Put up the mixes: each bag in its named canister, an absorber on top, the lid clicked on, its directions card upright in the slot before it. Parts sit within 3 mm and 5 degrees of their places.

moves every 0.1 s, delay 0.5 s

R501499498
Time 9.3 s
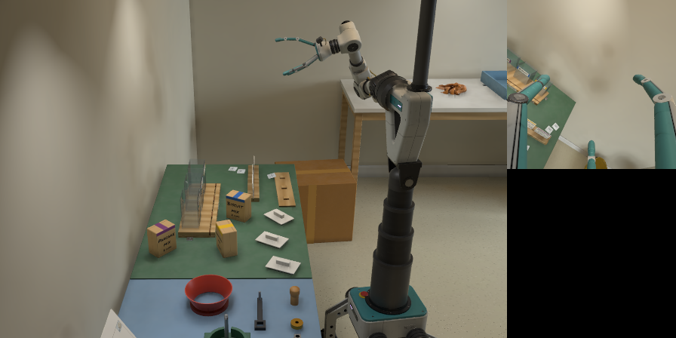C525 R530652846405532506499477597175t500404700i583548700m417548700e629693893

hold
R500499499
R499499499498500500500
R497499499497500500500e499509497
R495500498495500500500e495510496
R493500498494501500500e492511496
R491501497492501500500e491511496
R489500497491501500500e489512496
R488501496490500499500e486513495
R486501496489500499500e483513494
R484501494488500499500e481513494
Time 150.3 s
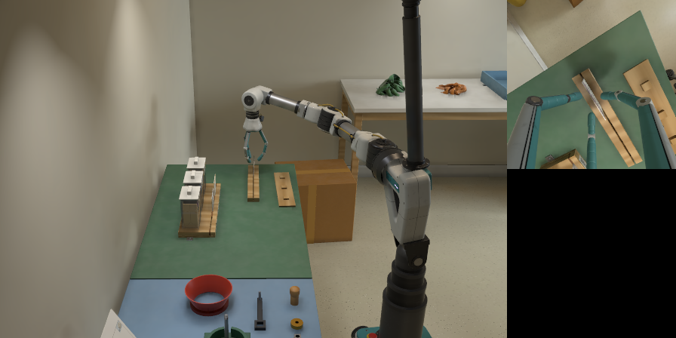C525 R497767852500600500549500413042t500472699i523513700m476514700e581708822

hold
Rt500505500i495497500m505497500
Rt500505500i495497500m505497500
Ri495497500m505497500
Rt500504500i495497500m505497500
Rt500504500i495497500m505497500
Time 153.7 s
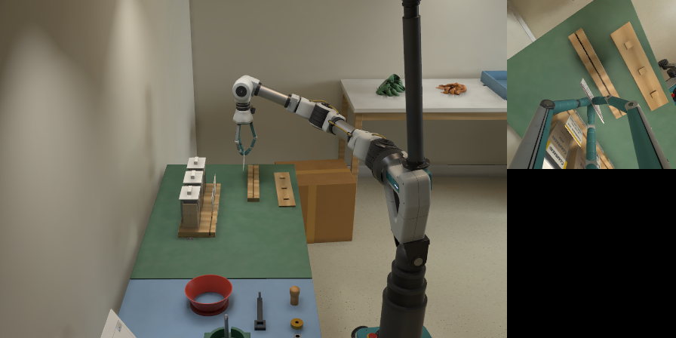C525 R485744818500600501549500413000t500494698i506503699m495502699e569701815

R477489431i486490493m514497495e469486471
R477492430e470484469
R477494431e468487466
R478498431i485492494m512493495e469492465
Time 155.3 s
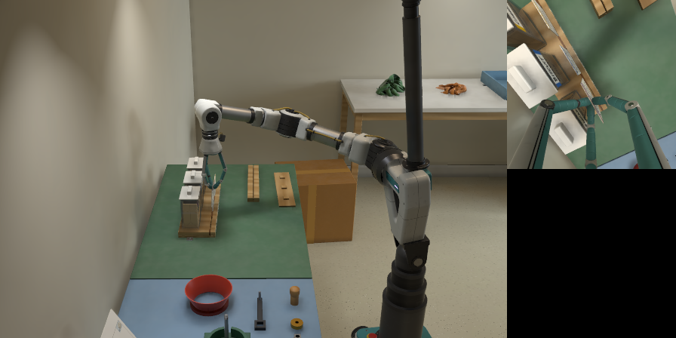C525 R457748737501600500550500413000t500494698i506503699m495501699e532698777

hold
hold
R502501500497499501500
R503502502495498501500
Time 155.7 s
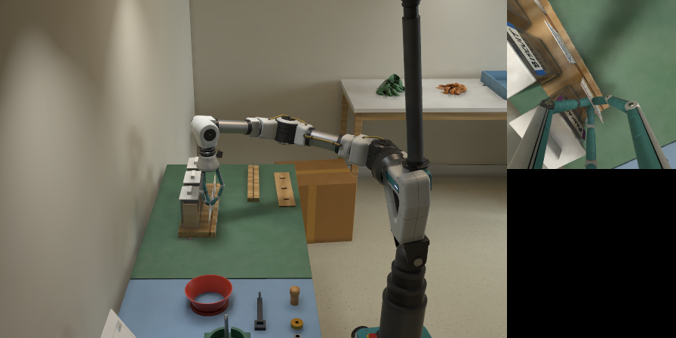C525 R455760732501600500550500413000t500494698i506503699m495501699e531702776

R504504503493498500500
R504504502494499500500
R503505501
R502505500
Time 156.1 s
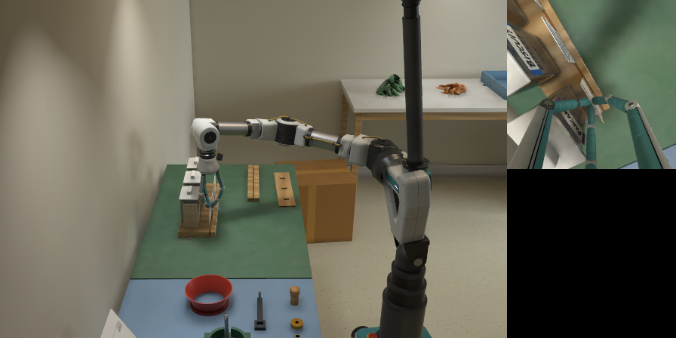C525 R455760732500600499550499413000t500494698i506503699m495502699e532703777

R502505500500500500500
R502504499502500500500
R502503497504500500500
R501503496505500501500
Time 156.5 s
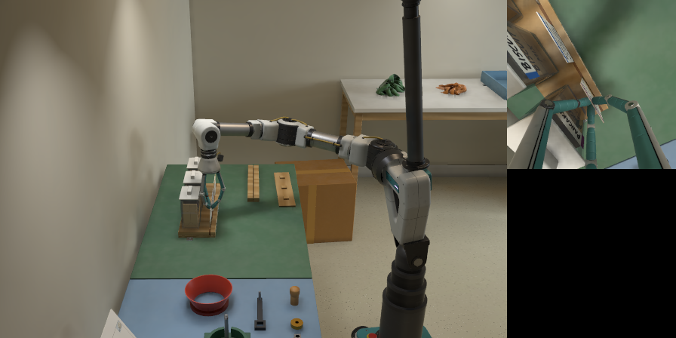C525 R456762733500600493551494414000t500494698i506503699m495502699e533705780

R501504495504500502500
R500505497503500504500
R500506498502500505500
R499507498501500506500
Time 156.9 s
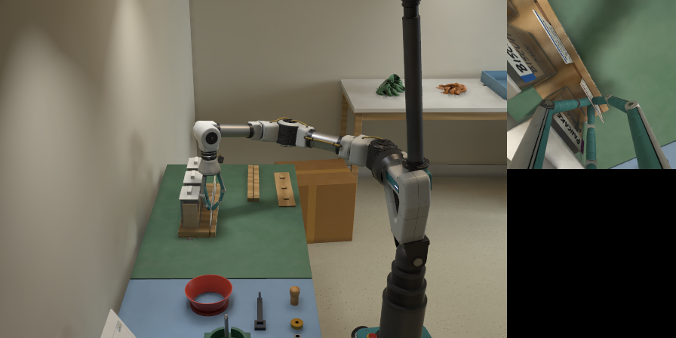C525 R456764733500600494551495414000t500494698i506503699m495502699e533706780

hold
hold
hold
hold
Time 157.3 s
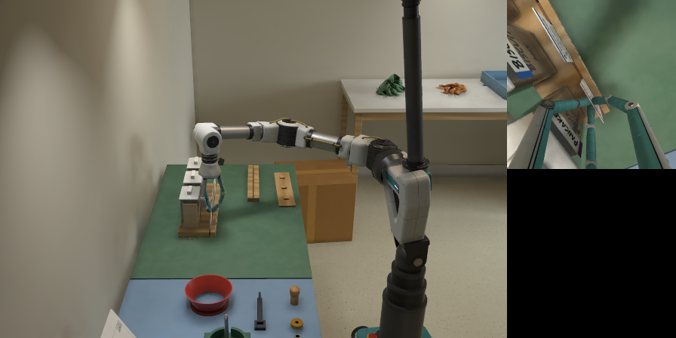C525 R456766732497600498551500414000t500494698i506503699m495502699e533706780

Rt500507497i489493495m510496496
Rt500502499i496498499m503499499
Rt500499500i501500500m499500500
Rt500499500i501501500m499501500
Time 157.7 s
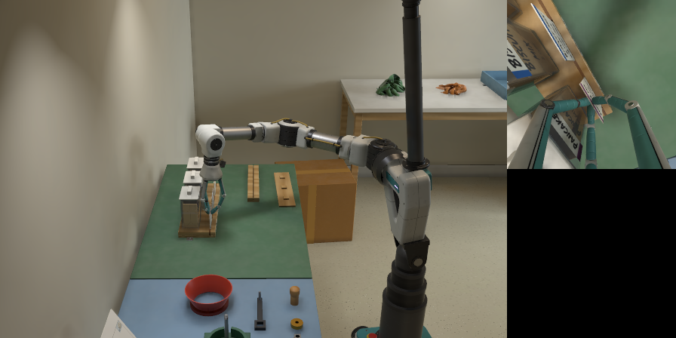C525 R455767732494600498551502414001t500493698i507503700m495501699e534707782

Rt500499500i501501500m499501500
Rt500498500i501501500m498502500
Rt500497500i502501500m497502500
hold
Ri502501499m497502500
Rt500499501i501501500
R502497499t500499501m499502501
R502492500
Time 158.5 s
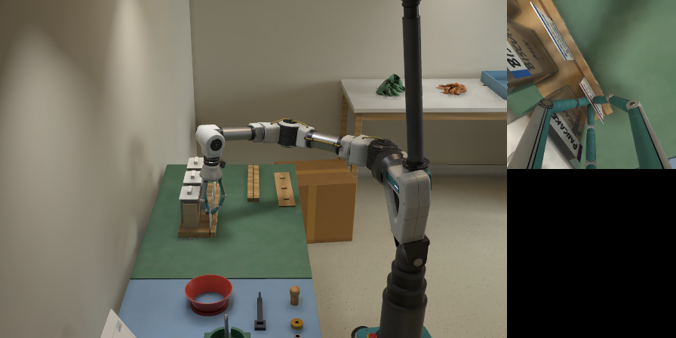C525 R455767732494600498551502414006t500490698i509505700m492503699e534707782

R501485500t500499500m500501500
R501479500
R501476499
R501482498m499500500
hold
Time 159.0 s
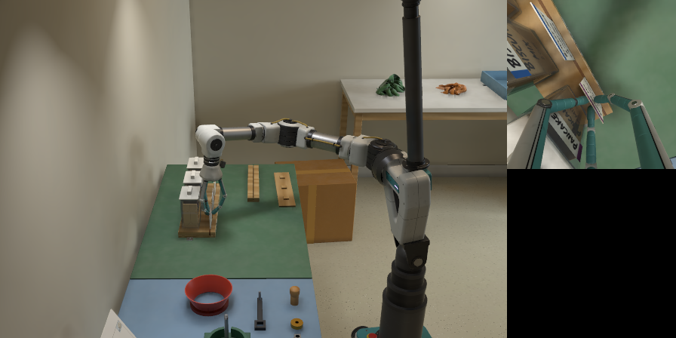C525 R455767732494600498551502414012t500488699i511506700m489506699e534707782

R502495499
hold
hold
R501487499t500497500i503502500m497502500
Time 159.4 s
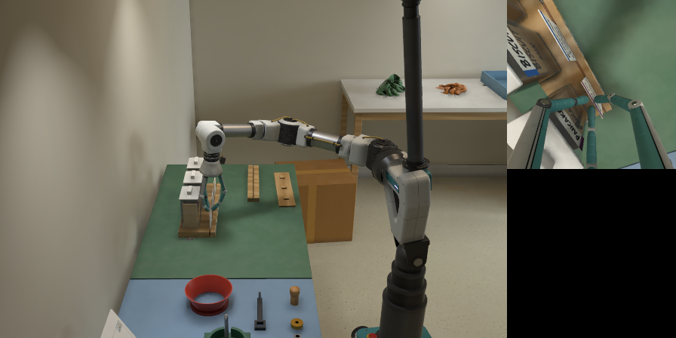C525 R455762732493600498551502414012t500487699i511506700m489506699e534704781

R501474499t500492500i507505500m493505500
R501456499t500487500i512507500m488507500
R503445500500500502500t500484500i514508500m486508500
R511444509500500507500t500483500i515509500m485509500
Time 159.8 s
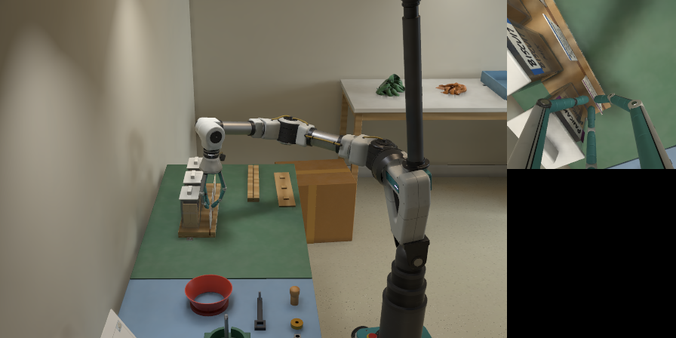C525 R455760732494600498551502414013t500487699i511506700m489506699e534703781

R521451519501500514500t500483500i515509500m485509500
R531461530501500519500t500487500i512507500m488507500
R538470537500500522500
R541476540500500523500t500497500
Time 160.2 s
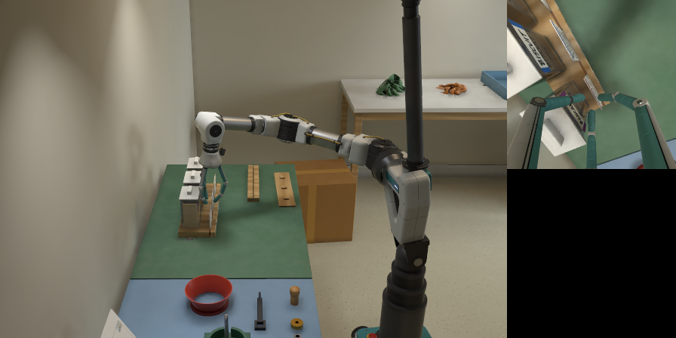C525 R455750732493600498551502414041t500473699i523513700m477513699e534699780

R542480541500500524500
R543484541500500524500
R544487541500500524500
R543493541500500523500
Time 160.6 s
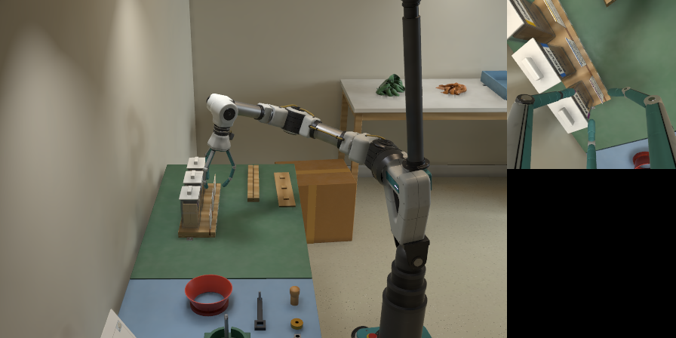C525 R462735741473596498550513414078t500454699i539523700m461523699e544696794

R541498539501499522500
R533505531501499518500
R524510521501500514500
R514510510500500509500
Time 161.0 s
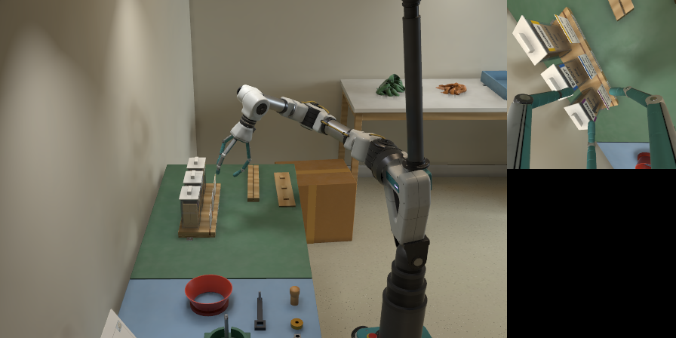C525 R472730753451587498545524414079t500454699i539523700m460523699e565700813

R507506504
hold
hold
hold
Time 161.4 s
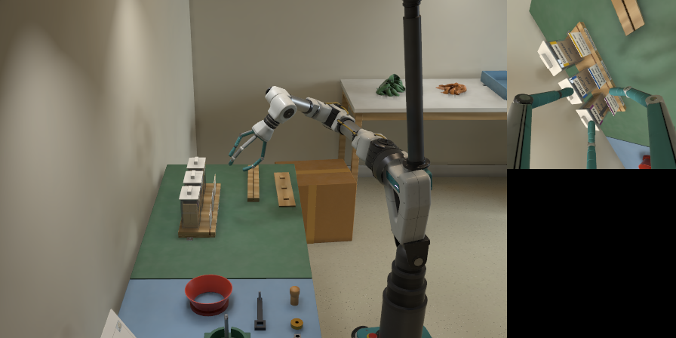C525 R482730765433575499539533414079t500454699i539523700m460523699e589705825

hold
hold
hold
hold
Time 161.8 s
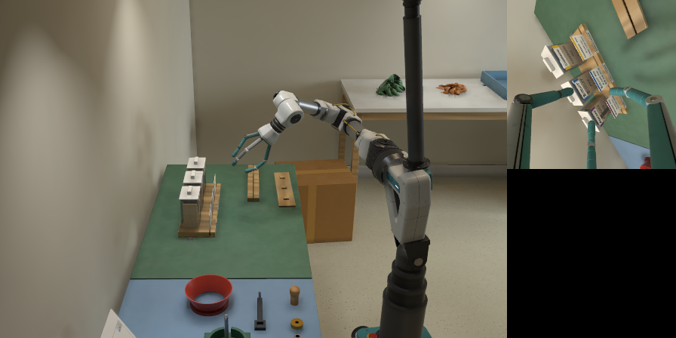C525 R483732766430572498538535414079t500454699i539523700m460523699e594706826

hold
hold
hold
hold
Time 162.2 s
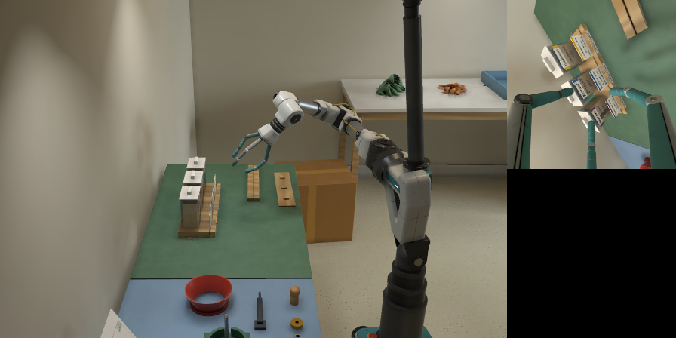C525 R483732766431572498538535414079t500454699i539523700m460523699e594706826

hold
hold
hold
hold
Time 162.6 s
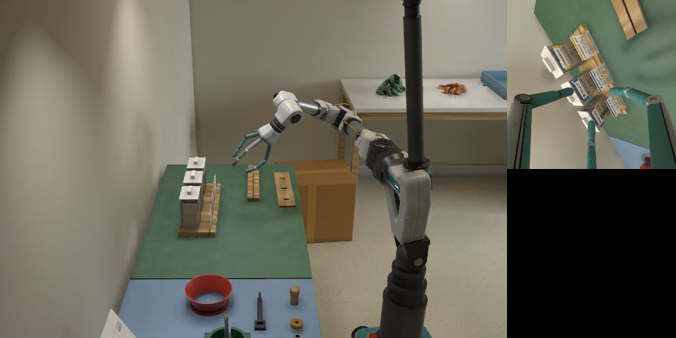C525 R483732766431572498538535414079t500454699i539523700m460523699e594706826

done
